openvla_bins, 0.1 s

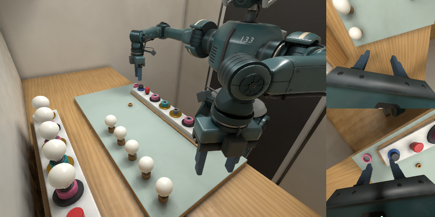R -139 -181 960, -5 85 52, 38 50 -78, 50. L 113 128 373, -5 85 52, 99 -3 14, 60. Base. Camera 1287, 5 -85 -52

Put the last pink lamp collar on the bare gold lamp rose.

123 129 143 128 128 128 117 111 132 132 127 117 122 139 128 128 128
